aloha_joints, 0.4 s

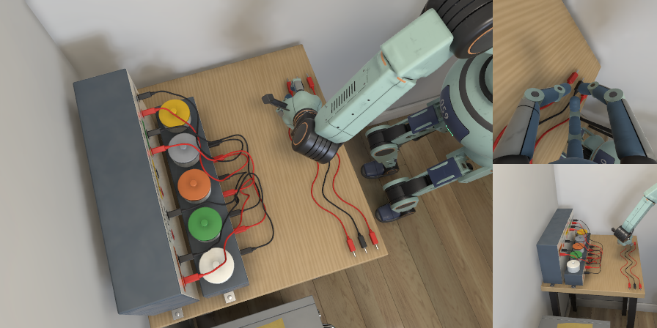R joints -10 37 101 124 -66 26, 453 -104 51, -9 -76 -64, -90 -22 38, 15, tips 0 -16 146, 13 8 146, -14 8 147. Torso joints 229. Camera 668 385 1026, -6 -33 -94, -97 22 -2
[-0.169, 0.645, 1.756, 2.169, -1.153, 0.447, 0.11, 0.000, -0.016, 0.146, 0.013, 0.008, 0.146, -0.014, 0.008, 0.147, 0.229]

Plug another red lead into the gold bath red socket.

[-0.108, 0.681, 1.714, 2.198, -1.153, 0.451, 0.11, 0.000, -0.016, 0.147, 0.013, 0.008, 0.146, -0.014, 0.008, 0.147, 0.229]
